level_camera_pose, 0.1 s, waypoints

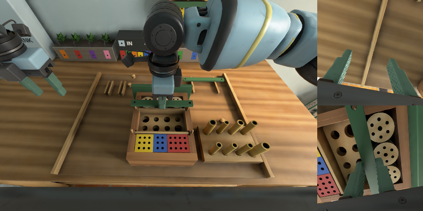R 11 309 247, 0 100 0, 1 0 100, 20. L -319 271 258, 1 100 1, 100 -1 -1, 61. Base. Head 0 53. Camera 436, 0 80 60, 100 0 0
R503577312500600500501500600020 L420568314501600501600499499061 B500500500 E500500

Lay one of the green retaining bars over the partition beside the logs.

R503580312500600500501500600000 E497498
